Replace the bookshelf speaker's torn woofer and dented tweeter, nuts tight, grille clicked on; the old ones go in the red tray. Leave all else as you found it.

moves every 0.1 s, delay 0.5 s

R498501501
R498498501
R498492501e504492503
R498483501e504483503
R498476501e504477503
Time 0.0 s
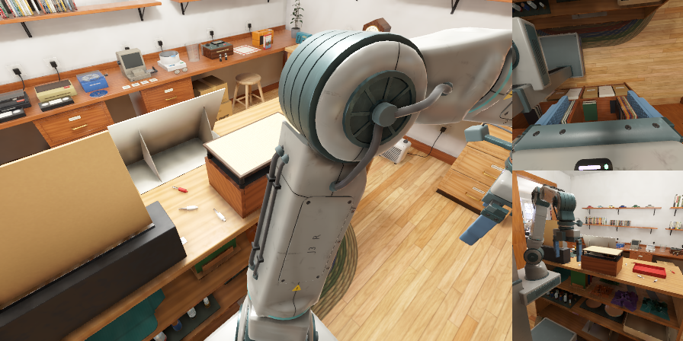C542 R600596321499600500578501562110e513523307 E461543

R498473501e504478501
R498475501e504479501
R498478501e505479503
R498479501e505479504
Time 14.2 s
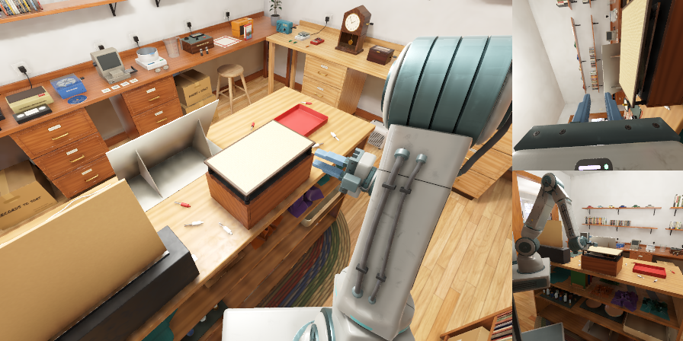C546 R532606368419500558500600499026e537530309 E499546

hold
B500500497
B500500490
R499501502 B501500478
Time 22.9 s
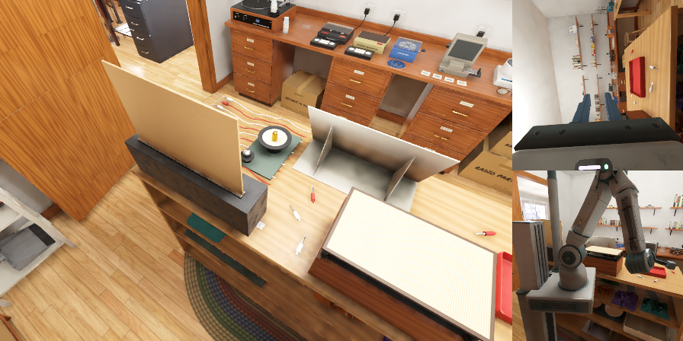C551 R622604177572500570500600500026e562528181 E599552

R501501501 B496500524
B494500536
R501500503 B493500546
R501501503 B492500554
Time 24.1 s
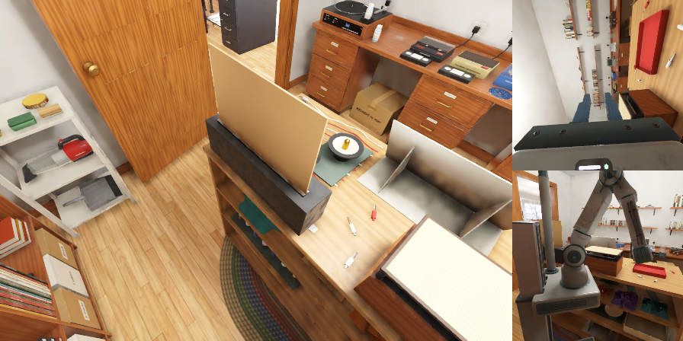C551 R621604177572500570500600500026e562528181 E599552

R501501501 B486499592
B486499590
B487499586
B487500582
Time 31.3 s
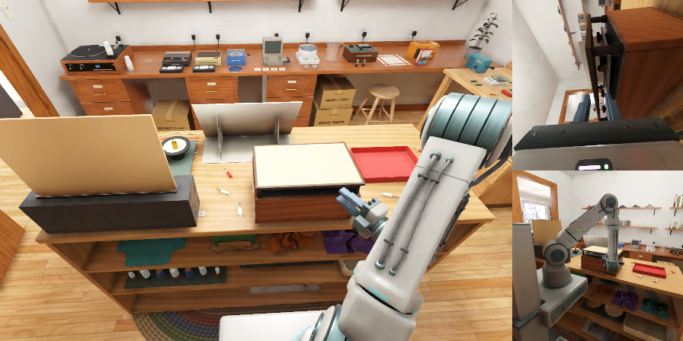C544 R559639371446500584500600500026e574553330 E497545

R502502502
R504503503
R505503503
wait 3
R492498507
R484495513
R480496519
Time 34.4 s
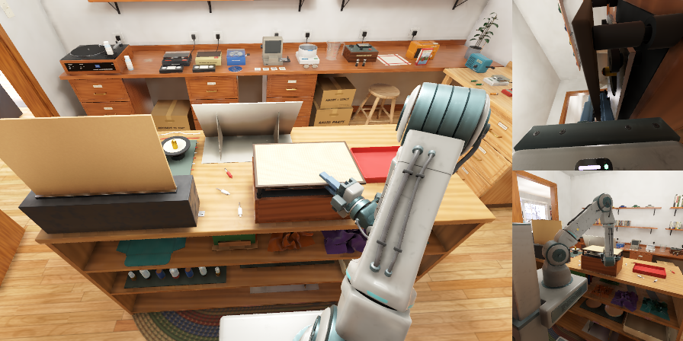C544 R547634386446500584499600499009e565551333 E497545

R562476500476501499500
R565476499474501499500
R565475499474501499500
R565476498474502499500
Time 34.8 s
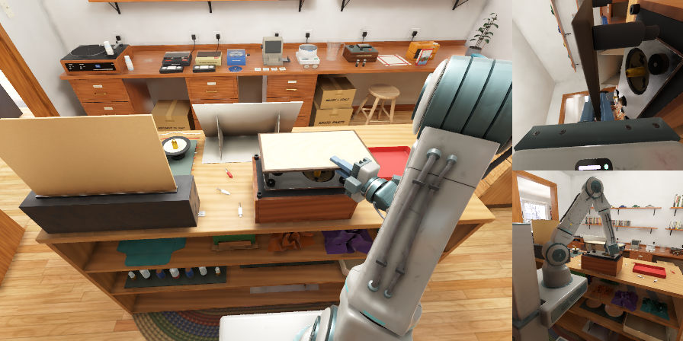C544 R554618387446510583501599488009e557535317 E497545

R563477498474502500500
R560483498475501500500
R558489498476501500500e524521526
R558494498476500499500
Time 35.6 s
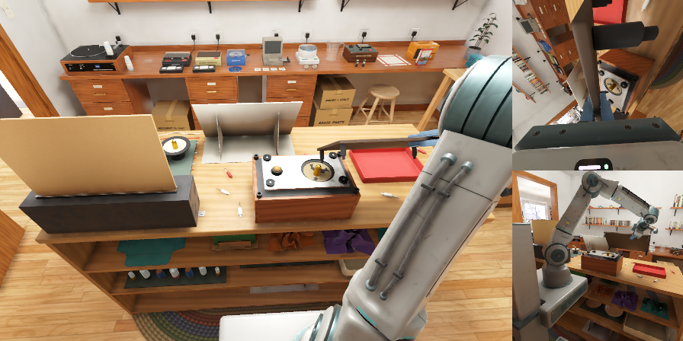C544 R602600383448564556503567426009e560532310 E497545

R535518499486500500500
R522532500491500500500
R511547501
R503560501499500500500
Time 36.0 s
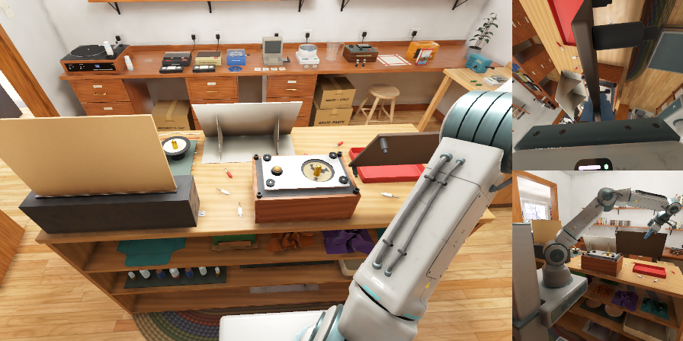C544 R625598381449580530504538408009e576547322 E497545

R500566501
R500566501
R501560501e500512510
R501545501
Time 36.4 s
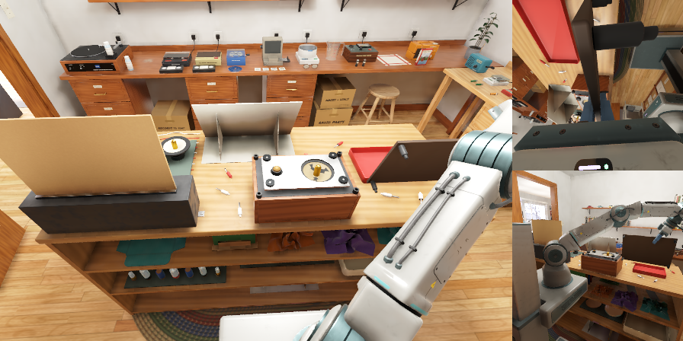C544 R637607379449585516504520402009e592567327 E497545

R500530502
R500514501
R500506501
hold
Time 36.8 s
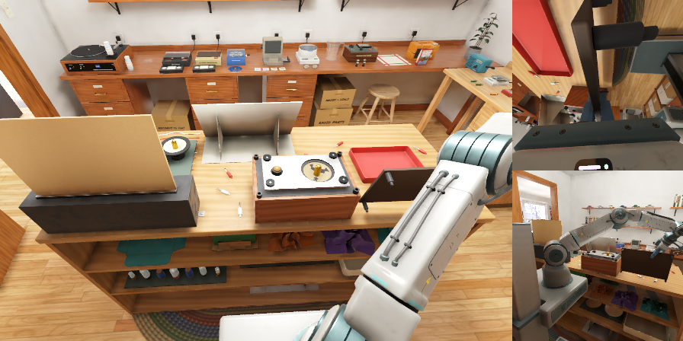C544 R638632379450585516504520402009e590570331 E497545

hold
R501504501499500500533
hold
hold
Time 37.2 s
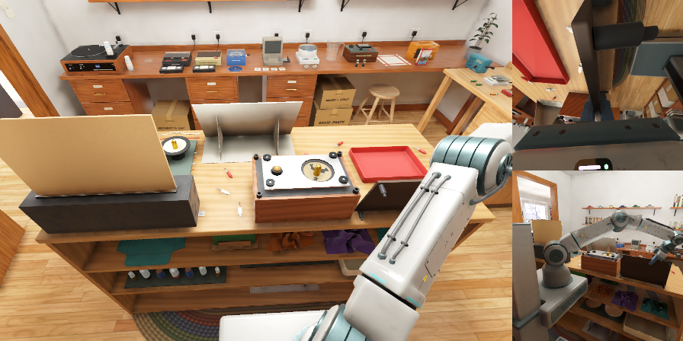C544 R638642380449585516504521402009e591574334 E497545

R501501502
hold
hold
hold
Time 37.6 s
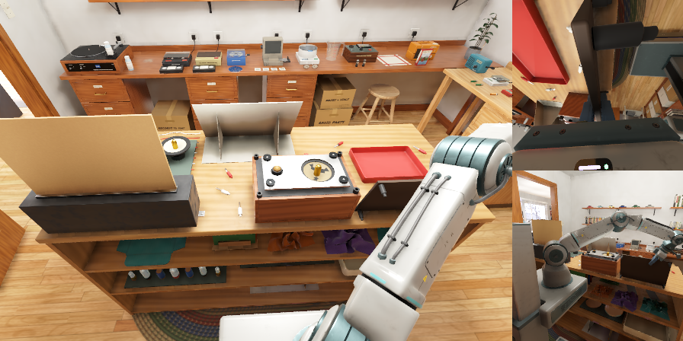C544 R638642380449585515504520402027e591574334 E497545

hold
hold
hold
hold
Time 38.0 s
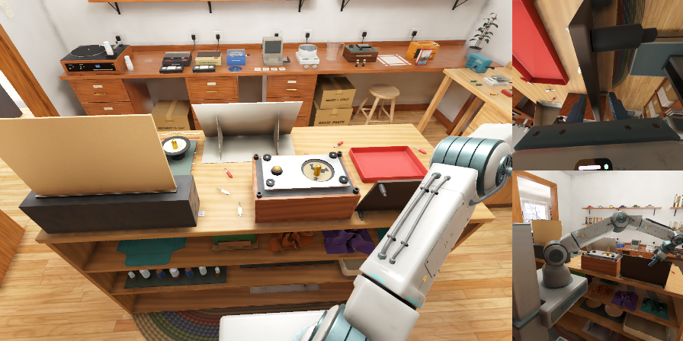C544 R638643380449585515504520402042e591575334 E497545

hold
R508489499
R515477497
R522467495
R521467496500501500500
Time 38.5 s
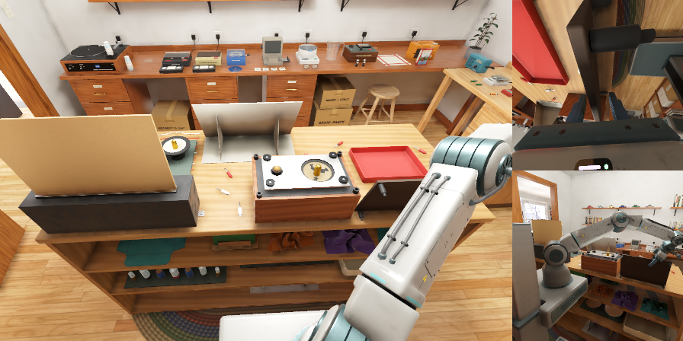C544 R638643380449585515504520402042e591575334 E497545

R511474499499505499500
R497485502499510498500
R481494506498518496500
R469498509497525494500
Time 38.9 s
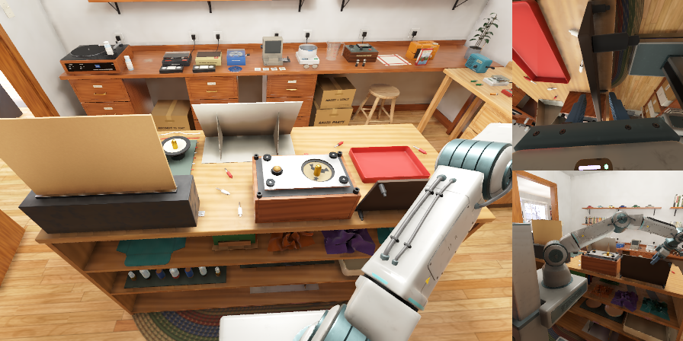C544 R641636378449585515504520402042e593575332 E497545

R456500511494535492500e426437504
R446501511491542492500e416440500
R440502510489546492500e412448495
R439503509489548493500
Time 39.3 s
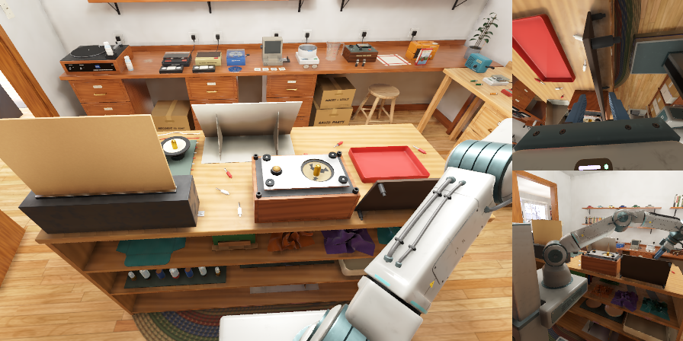C544 R644627378453586519495519402042e595573329 E497545

R441503508488548494500
R441503508488547495500
R441504509487547498500
R439506509487547501500e433507504
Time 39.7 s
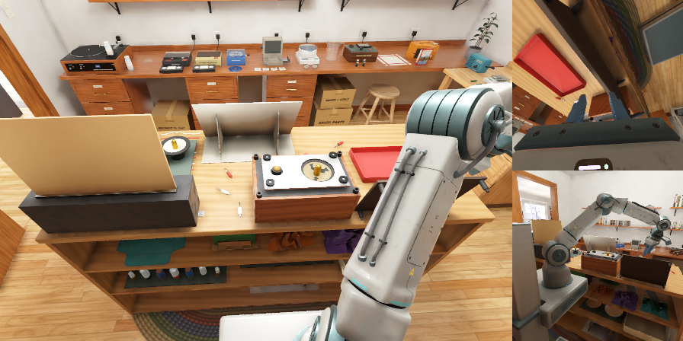C544 R626627382474592529450513414042e569551331 E497545

R443507508488544503500e441514508
R447508507490538504500e451515506
R458509505493531504500
R468512504494525504500
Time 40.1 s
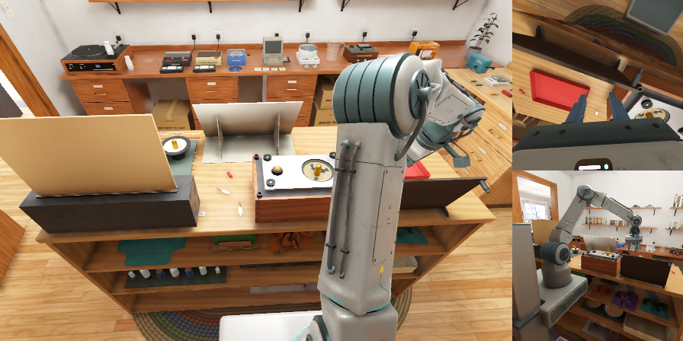C544 R602627385500598522408508461042e537539329 E497545

R479511504496518504500
R486509504498511503500
R493505502499506502500
R496504501499503501500
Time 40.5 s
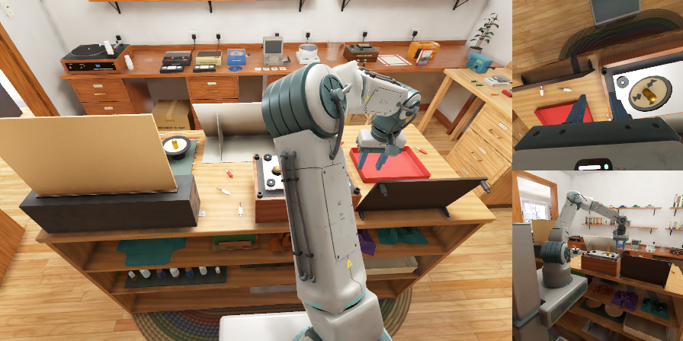C544 R579629387504600506401503516042e514545333 E497545

R498503502499502500500
R498503503
hold
R500502502500500501500
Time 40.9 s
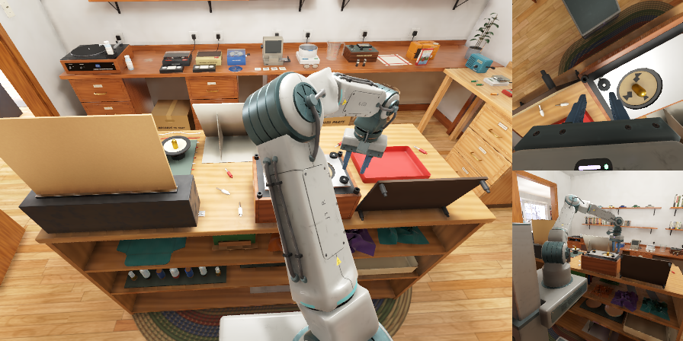C544 R571632388501600501407500538042e507549335 E497545

hold
hold
hold
R496513500
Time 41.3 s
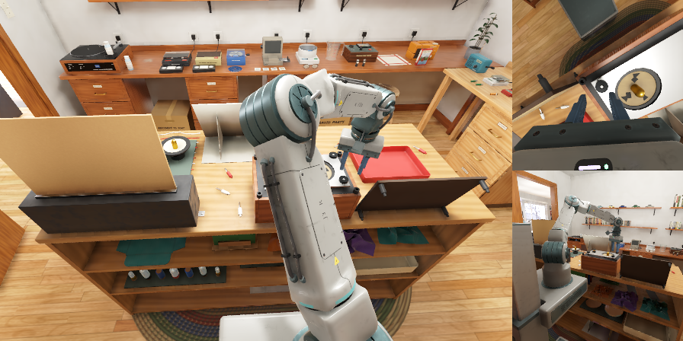C544 R569633388501600499409501540042e506550336 E497545

R491524498
R491531498
R496528500
R501518500
R502508501
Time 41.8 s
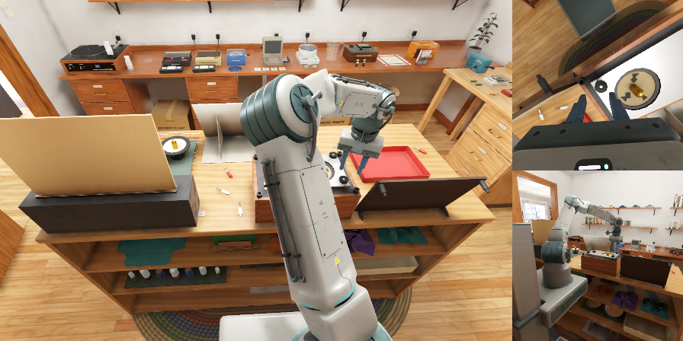C544 R569633388500600499409500540042e506550336 E497545

hold
hold
R501502502500500500460
R501501501500500500460
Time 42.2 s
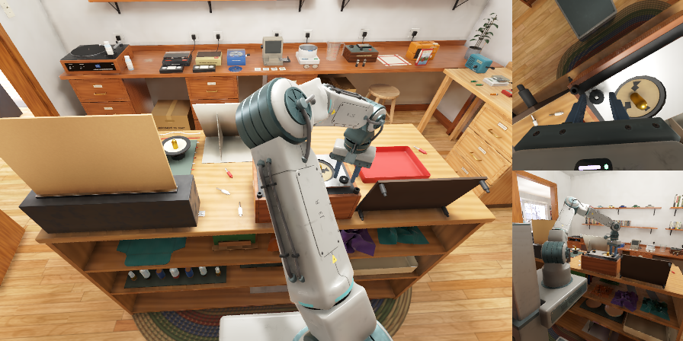C544 R566643387500600499409500540042e504552338 E497545

R501501501500500500464
hold
hold
hold
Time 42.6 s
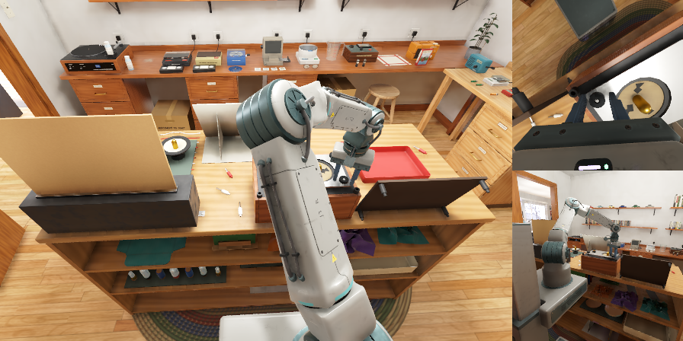C544 R566644387500600500409500540042e504553338 E497545

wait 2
R500501501500476500500
R500501501499452500500
R500501501499438500500
R500501502499437500500e519480486
R500501502499436500500
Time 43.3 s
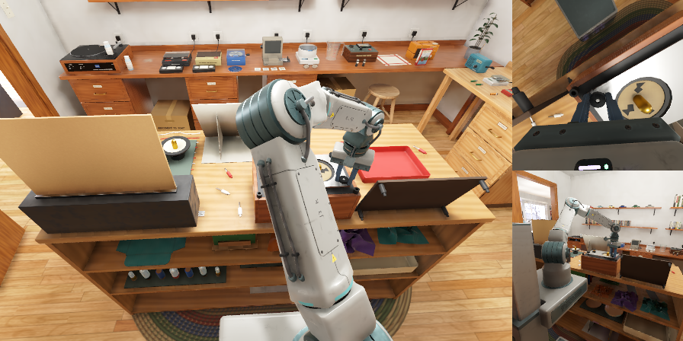C544 R566644387500600500409500540029e504553338 E497545

R500501502499436500500
R499501502500437500500
R499501502500437500500
R499501502499437501500
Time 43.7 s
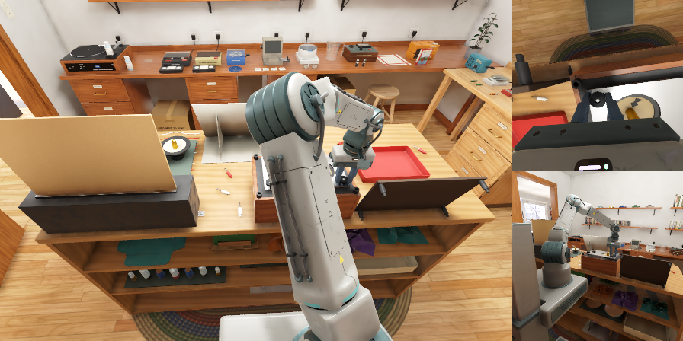C544 R566644387500600500400500490029e509548336 E497545

R499501502499436500500
R499501501499437500500e518488488
R499501501499437500500
R499501501499437500500
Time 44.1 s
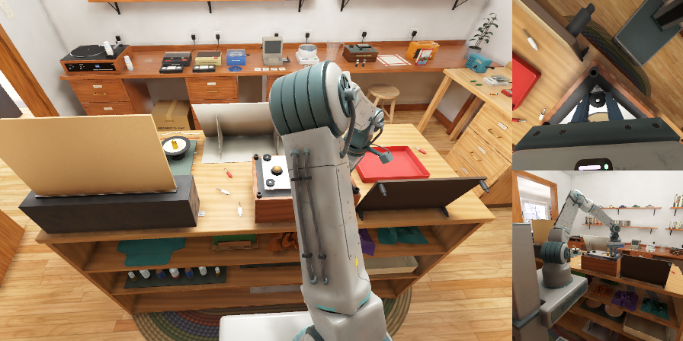C544 R567644387501600499443500417029e517543332 E497545

R499501501499437500500
R499501501498437500500
R499501501498437500500
R499501501499437500500
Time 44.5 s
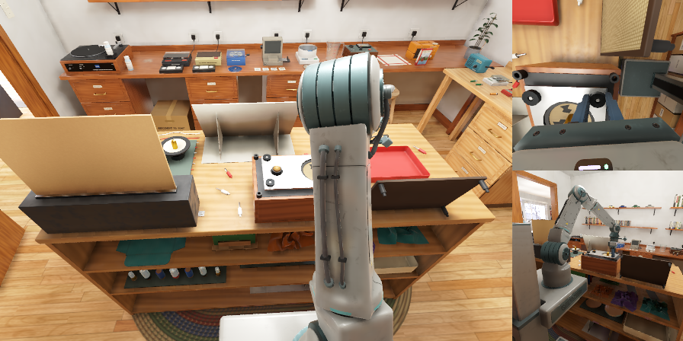C544 R566644387501600500527500404029e525539328 E497545

R499501501499437499500
R499501501499436499500e512494490
R499501501500436500500
R499501501500437500500
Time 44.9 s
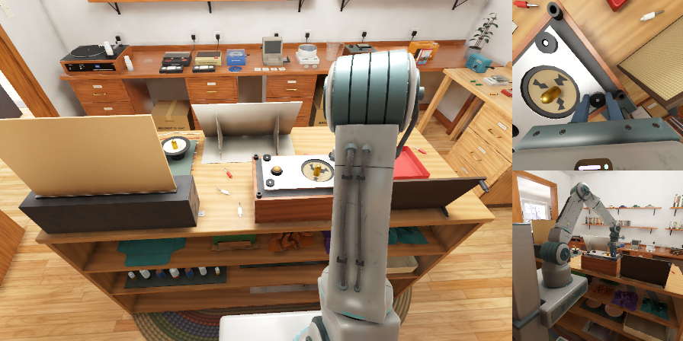C544 R566644387500600500591500458029e532537326 E497545

R499501501500437500500
R499501502500437500500
R499501502500437500500
R499501502500437500500
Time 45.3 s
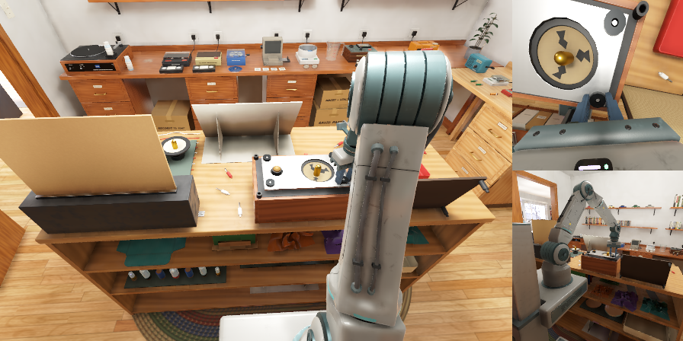C544 R566644387500600499591500542029e538536324 E497545

R499501502500437500500
R499501502500437500500e510497490
R499501502500438500500
R499501502500443500500
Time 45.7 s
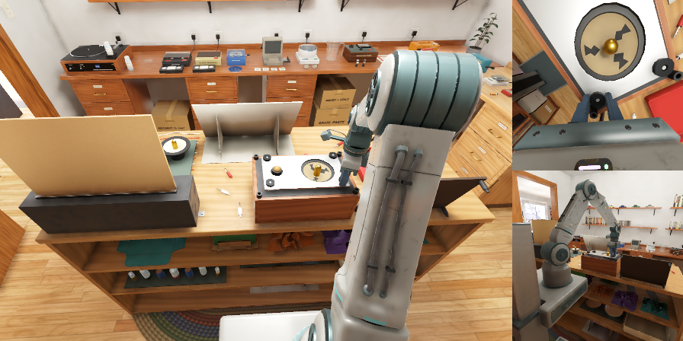C544 R567644387500600499526501596029e545535322 E497545

R498501502500449500500e520499489
R498501502500459500500e526500488
R498501502500476500500
hold
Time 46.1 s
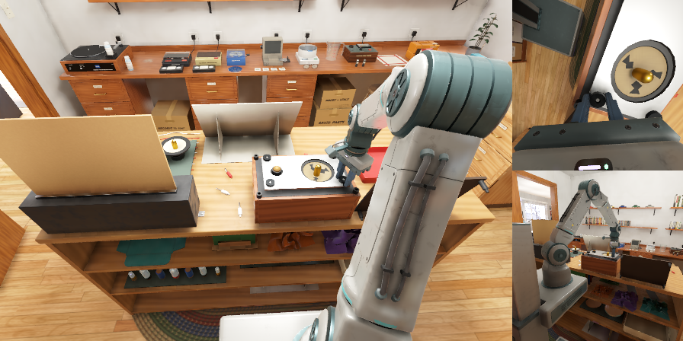C544 R566644387500600500444500583029e550535320 E497545

hold
R498501502500500500515
hold
hold
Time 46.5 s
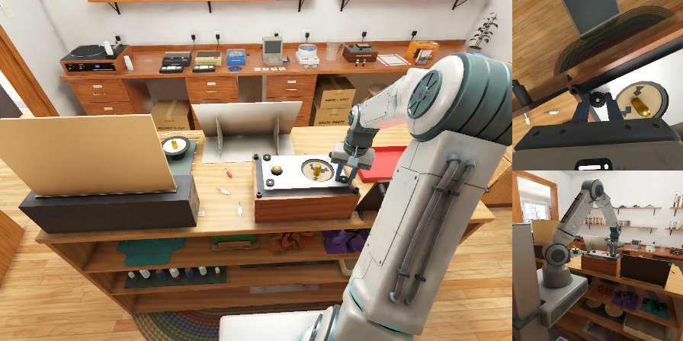C544 R566644387500600500403500526029e558536318 E497545

hold
R502502501500502500500
R503502501500520500500e503498493
R503502501500543500500
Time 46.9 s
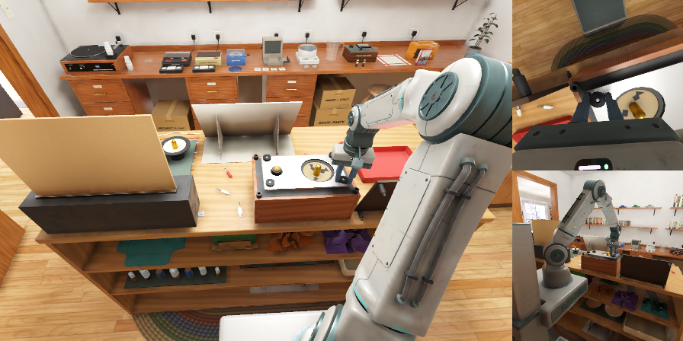C544 R566644387500600500402500518034e560536317 E497545

R503502501500559501500
R501501502500563501500
R500501502500563500500
R499501502500563500500
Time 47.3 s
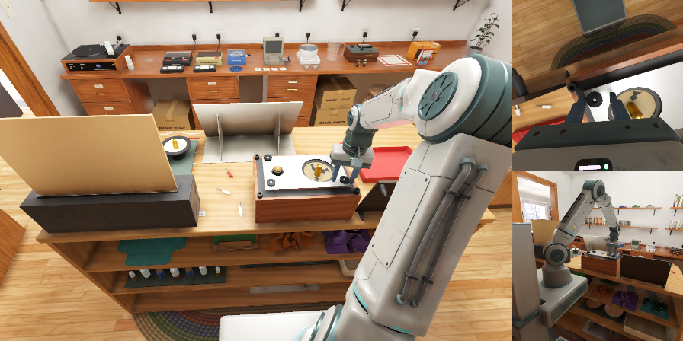C544 R566644387500600500402500519044e560536317 E497545

R500502501500563500500
R501502501500563501500
R501502501500563501500
R501501502500563501500
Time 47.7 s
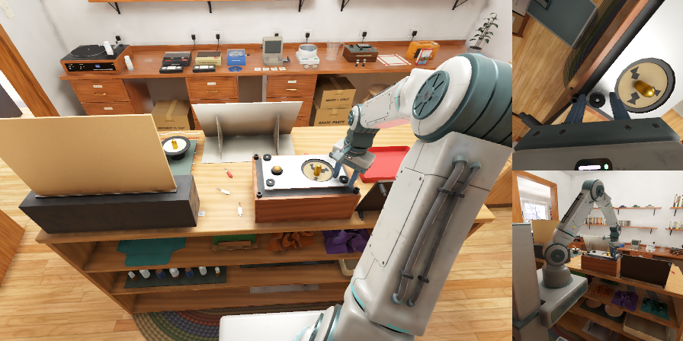C544 R567644387500600500437500578044e557536318 E497545

R501501501500562500500
R501502501500562500500
R501502501500563500500
R501502501500563501500
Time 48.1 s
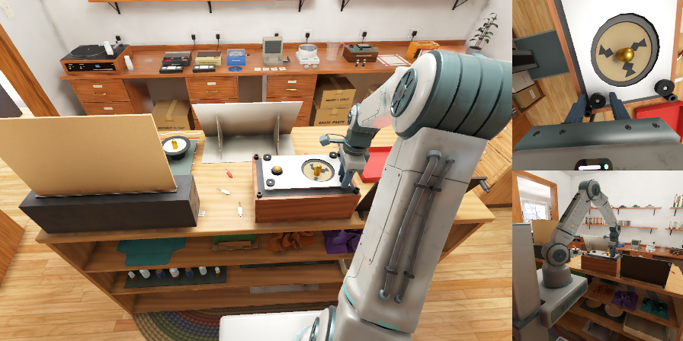C544 R566644387500600500518500598044e551535319 E497545

R501501502500563501500
R501502501500563501500
R501502501500563500500
R501502501500563500500
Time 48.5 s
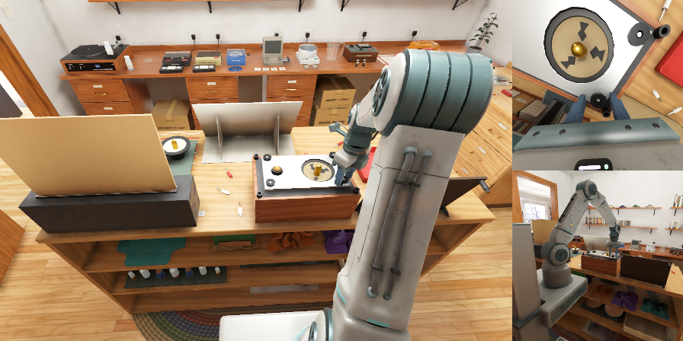C544 R566644387500600500587500550044e545535321 E497545

R501502501500563500500
R501501501500563501500
R501501501500562501500
R501502502500562500500
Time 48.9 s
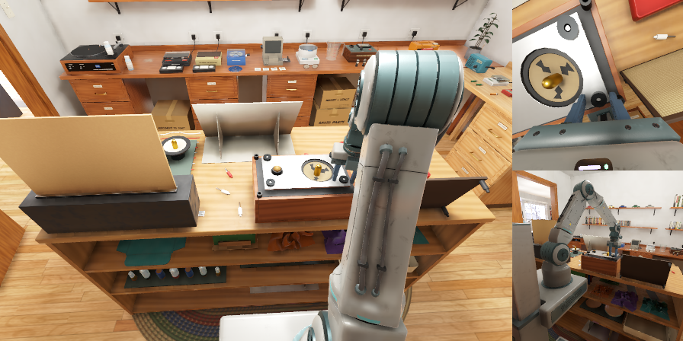C544 R566644387500600500594500466044e539535323 E497545

R501502502500563500500
R501502502500563500500
R502501501501563500500
R501502501500563500500
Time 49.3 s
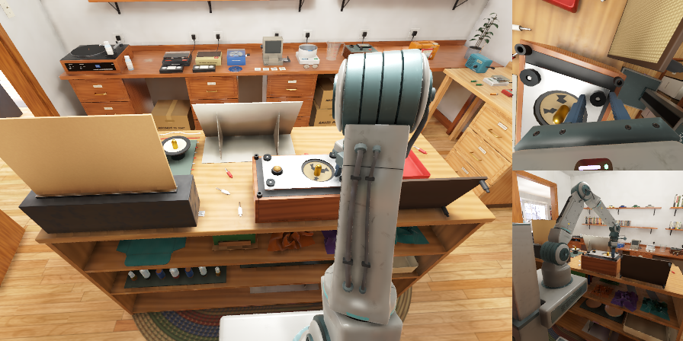C544 R566644387500600500534500406044e533536325 E497545

R501502501500563500500
R501502501500563500500e477507505
R501502501501563500500e473510506
R501502501501561500500
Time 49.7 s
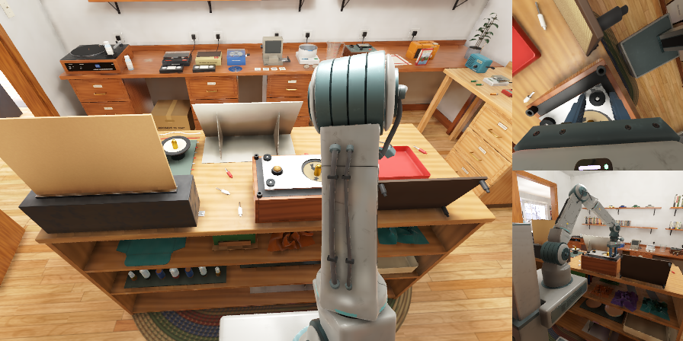C544 R566644387500600499451499413044e526538328 E497545

R501502501500543500500
R502501502500520500500
hold
R502502501
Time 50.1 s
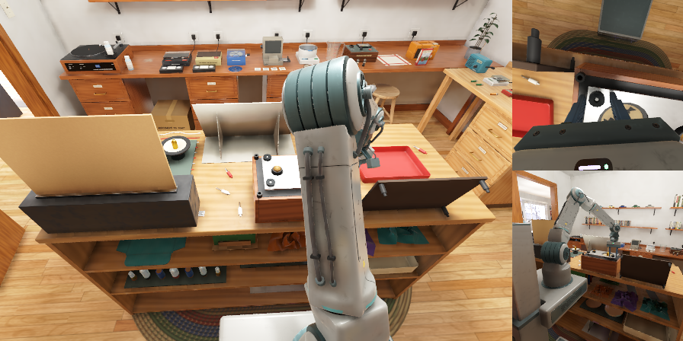C544 R566644387500600499402500482044e518542331 E497545

R501502501
hold
hold
R502502501
